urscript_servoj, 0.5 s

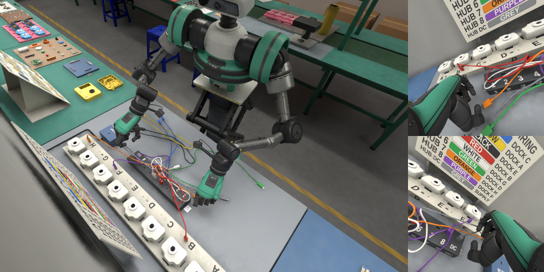R joints 40 28 -42 111 10 -91 54, 537 -115 104, 11 -2 -99, 98 -17 11, 13, tips 17 28 107, 17 67 108, 6 43 75, -10 40 66, -22 39 60. L joints 22 36 -19 108 25 -74 39, 532 231 40, 2 -14 -99, -99 -16 0, 13, tips 18 -27 107, 17 -67 108, 7 -44 74, -10 -40 66, -21 -39 59. Torso joints 274. Base. Camera 860 415 796, -58 -34 -74, -56 83 6
servoj([0.7057, 0.4885, -0.7405, 1.9451, 0.1713, -1.5873, 0.9423]) # right
rq_move(221) # right
set_thumb([0.017, 0.028, 0.107]) # right
set_index([0.017, 0.067, 0.108]) # right
set_middle([0.006, 0.043, 0.075]) # right
set_ring([-0.010, 0.040, 0.066]) # right
set_little([-0.022, 0.039, 0.060]) # right
servoj([0.3756, 0.6353, -0.3388, 1.8896, 0.4436, -1.2918, 0.6849]) # left
rq_move(221) # left
set_thumb([0.018, -0.027, 0.107]) # left
set_index([0.017, -0.067, 0.108]) # left
set_middle([0.007, -0.044, 0.074]) # left
set_ring([-0.010, -0.040, 0.066]) # left
set_little([-0.021, -0.039, 0.059]) # left
set_torso([0.274])
set_base([0.000, 0.000, 0.0000])

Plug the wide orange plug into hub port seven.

servoj([0.7672, 0.5601, -0.9381, 2.1021, 0.0733, -1.4450, 0.7089]) # right
rq_move(222) # right
set_thumb([0.018, 0.027, 0.107]) # right
set_little([-0.021, 0.039, 0.060]) # right
servoj([0.3736, 0.6349, -0.3399, 1.8889, 0.4415, -1.2888, 0.6852]) # left
rq_move(222) # left
set_index([0.017, -0.066, 0.108]) # left
set_base([0.000, 0.000, -0.0003])
